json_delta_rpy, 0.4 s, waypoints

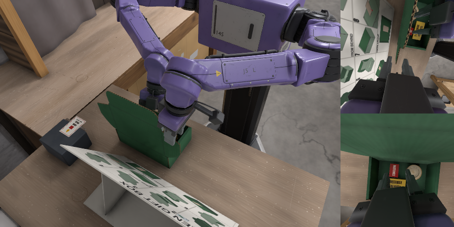R 576 -24 103, 44 13 -89, 35 -94 4, 44. L 619 105 211, 2 -17 -99, -99 -10 0, 30. Camera 907 373 737, -48 -46 -75, -63 77 -6

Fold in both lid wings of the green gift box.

{"right": {"position": {"x": -13.1, "y": -51.1, "z": 89.7}, "rotation": {"roll": -4.3, "pitch": 6.1, "yaw": 28.8}}, "left": {"position": {"x": 0.0, "y": 0.1, "z": -0.1}}}
